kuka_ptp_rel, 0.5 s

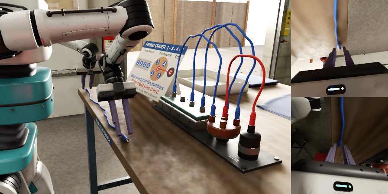R joints 98 0 -117 101 -85 97 3, 354 -106 31, 5 -57 -82, 100 9 0, 28. L joints 101 90 -124 125 -129 97 -44, 288 544 32, -7 57 -82, -99 -11 0, 28. Torso joints 377. Base. Camera 190 -866 380, 28 92 -28, 96 -30 0

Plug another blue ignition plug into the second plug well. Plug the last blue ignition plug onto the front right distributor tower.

R: PTP_REL {A1 -1.66, A2 -0.57, A3 -1.31, A4 -1.30, A5 -1.35, A6 -1.05, A7 -0.12}
L: PTP_REL {A1 -2.03, A2 -1.73, A3 -1.23, A4 -1.42, A5 -0.81, A6 -2.47, A7 2.03}
